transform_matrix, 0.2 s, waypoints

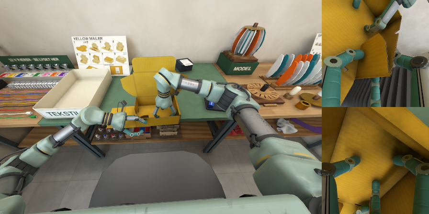R 499 -42 836, 1 0 -100, -100 -5 -1, 67, tips 0 -42 146, 39 24 145, -32 19 145. L 416 76 853, 3 -90 -43, -16 -43 89, 51, tips 0 33 147, 31 -16 147, -29 -16 147. Base. Camera 100 -3 1330, 67 -4 -74, -6 -100 0
right matrix: 0.054 -0.998 0.010 0.499 -0.999 -0.054 -0.004 -0.042 0.004 -0.010 -1.000 0.836; gripper: 0.067; thumb: 0.000 -0.042 0.146; index: 0.039 0.024 0.145; middle: -0.032 0.019 0.145
left matrix: 0.987 -0.157 0.033 0.416 -0.038 -0.425 -0.904 0.076 0.156 0.891 -0.426 0.853; gripper: 0.051; thumb: 0.000 0.033 0.147; index: 0.031 -0.016 0.147; middle: -0.029 -0.016 0.147
base: 0.000 0.000 0.000

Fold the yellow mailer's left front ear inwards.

right matrix: 0.061 -0.998 -0.001 0.498 -0.998 -0.061 0.000 -0.042 0.000 0.001 -1.000 0.819; gripper: 0.069; thumb: 0.000 -0.043 0.147; index: 0.037 0.021 0.146; middle: -0.037 0.021 0.146
left matrix: 0.999 0.015 0.029 0.414 0.033 -0.425 -0.905 0.068 -0.001 0.905 -0.425 0.851; thumb: 0.000 0.033 0.146; index: 0.030 -0.016 0.147; middle: -0.029 -0.017 0.147
